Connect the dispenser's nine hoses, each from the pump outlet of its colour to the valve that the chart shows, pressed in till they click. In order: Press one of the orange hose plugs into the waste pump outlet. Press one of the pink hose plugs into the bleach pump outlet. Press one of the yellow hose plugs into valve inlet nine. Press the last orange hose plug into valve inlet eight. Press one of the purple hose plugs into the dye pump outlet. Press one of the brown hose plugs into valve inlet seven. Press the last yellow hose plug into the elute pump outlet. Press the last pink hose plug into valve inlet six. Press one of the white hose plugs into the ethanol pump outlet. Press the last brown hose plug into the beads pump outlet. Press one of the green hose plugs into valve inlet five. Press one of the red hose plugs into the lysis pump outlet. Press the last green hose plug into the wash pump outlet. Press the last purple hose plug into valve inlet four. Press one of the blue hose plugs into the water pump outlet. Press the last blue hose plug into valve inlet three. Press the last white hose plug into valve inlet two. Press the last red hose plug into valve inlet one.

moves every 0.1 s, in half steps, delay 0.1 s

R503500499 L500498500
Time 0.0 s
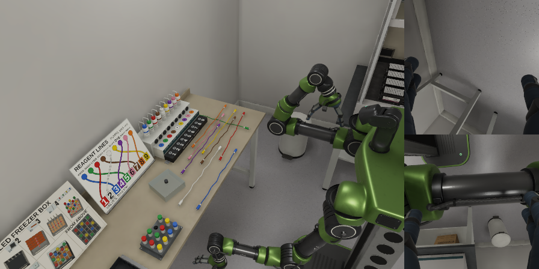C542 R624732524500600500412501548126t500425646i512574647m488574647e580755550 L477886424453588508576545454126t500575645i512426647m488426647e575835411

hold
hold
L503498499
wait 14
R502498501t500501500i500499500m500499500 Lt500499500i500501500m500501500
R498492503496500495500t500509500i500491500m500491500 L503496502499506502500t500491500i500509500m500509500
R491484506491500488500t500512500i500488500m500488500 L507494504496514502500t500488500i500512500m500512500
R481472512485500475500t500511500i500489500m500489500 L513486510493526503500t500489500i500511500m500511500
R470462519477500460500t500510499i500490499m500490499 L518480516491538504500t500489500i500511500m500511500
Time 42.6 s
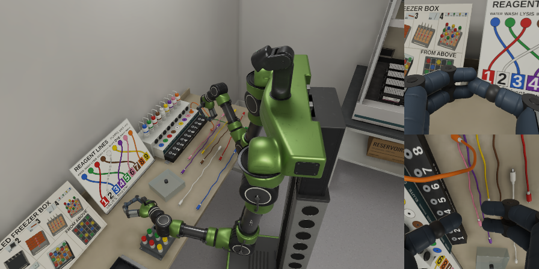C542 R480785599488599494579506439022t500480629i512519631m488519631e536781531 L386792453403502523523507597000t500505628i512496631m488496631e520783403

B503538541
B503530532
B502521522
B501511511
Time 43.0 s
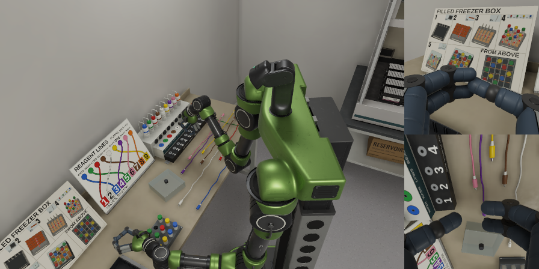C542 R458784569489599493587506450022t500480629i512519631m488519631e522781510 L384791413401502510510507599000t500505628i512496631m488496631e524783382

hold
hold
hold
hold
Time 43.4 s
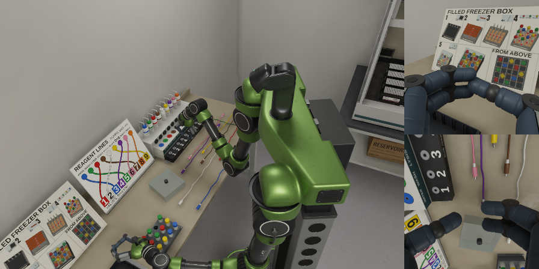C542 R456785566489599492588506452022t500480629i512519631m488519631e521781507 L384791408400502508508507599000t500505628i512496631m488496631e524783378

hold
hold
hold
hold
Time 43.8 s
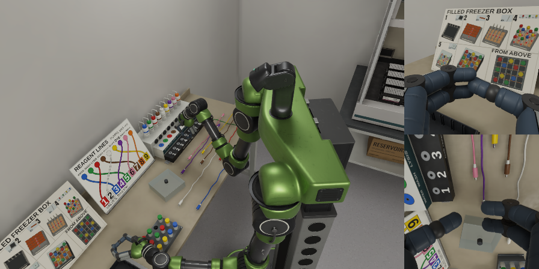C542 R455785566489599492588506452022t500480629i512519631m488519631e520781507 L384791408400502508508507599000t500505628i512496631m488496631e524783378

hold
R503508499
R503518499499500497500
R502538501498500496500
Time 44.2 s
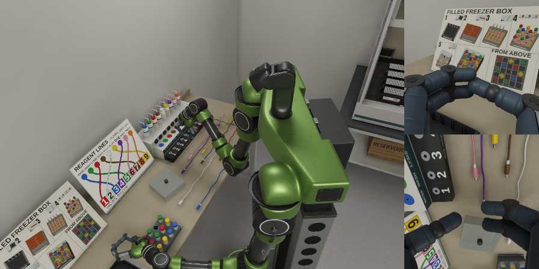C542 R455785566489599492587506452022t500480629i512519631m488519631e521781507 L384791408400502508508507599000t500505628i512496631m488496631e524783378

R502558504496500495500
R503582507497500493500
R504598505497500493500
R505604503
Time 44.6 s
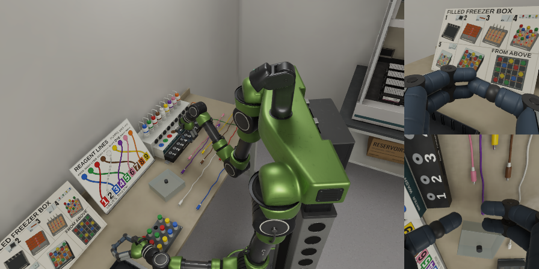C542 R456793566492599490588503452022t500480629i512519631m488519631e522782505 L384791408400502508508507599000t500505628i512496631m488496631e524783378

R504604500498500496500
R503590499
R504572498
R504552498
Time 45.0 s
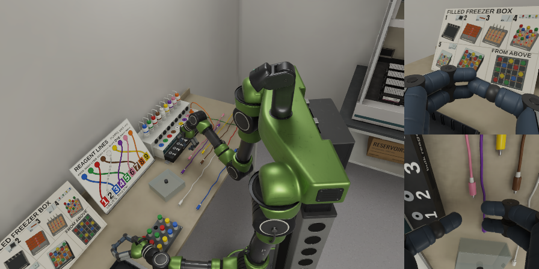C542 R456810567495599489588499452022t500480629i512519631m488519631e525783501 L384791408400502508508507599000t500505628i512496631m488496631e524783378

R503534499
hold
hold
hold
